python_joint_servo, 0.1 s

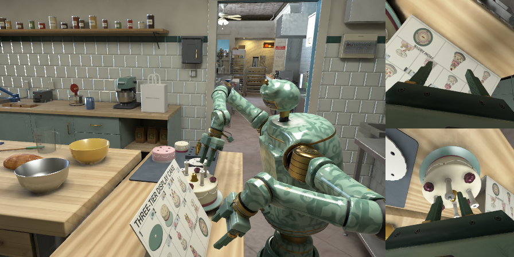R joints 141 23 -111 124 117 -68 81, 424 -25 183, 31 21 -93, -57 82 -1, 36. L joints 107 108 -91 132 115 -70 49, 401 401 134, 51 -28 -81, -3 94 -34, 80. Torso joints 257. Base. Camera 473 1105 637, 1 -97 -26, -100 -1 1
right.servo_j([2.458, 0.410, -1.937, 2.167, 2.044, -1.180, 1.422])
right.gripper.move(0.036)
left.servo_j([1.873, 1.890, -1.587, 2.296, 2.008, -1.222, 0.853])
left.gripper.move(0.080)
torso.move(0.257)
base.move(0.000, 0.000, 0.000)

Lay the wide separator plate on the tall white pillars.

right.servo_j([2.488, 0.452, -1.908, 2.158, 2.114, -1.214, 1.359])
left.servo_j([1.873, 1.890, -1.586, 2.298, 2.007, -1.223, 0.856])
